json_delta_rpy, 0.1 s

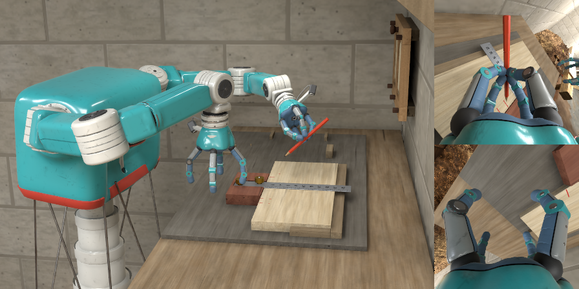R 457 -211 131, 0 1 -100, 97 23 0, 102, tips 0 -59 123, 57 0 123, 0 57 123, -57 0 123. L 579 125 147, 55 -71 -44, 16 -43 89, 3, tips 0 8 122, 9 0 122, 0 -9 122, -9 0 122. Base. Camera 983 -1556 645, -35 89 -29, 93 35 -3

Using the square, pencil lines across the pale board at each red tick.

{"right": {"position": {"x": -1.8, "y": 25.9, "z": -3.8}, "rotation": {"roll": -0.1, "pitch": 0.0, "yaw": -1.1}, "grip": 0.69, "thumb": {"thumb_x": 0.0, "thumb_y": 2.1, "thumb_z": -0.3}, "index": {"index_x": -4.3, "index_y": 0.0, "index_z": -0.4}, "middle": {"middle_x": 0.0, "middle_y": -4.0, "middle_z": -0.3}, "ring": {"ring_x": 4.1, "ring_y": 0.0, "ring_z": -0.4}}, "left": {"grip": 0.00}}
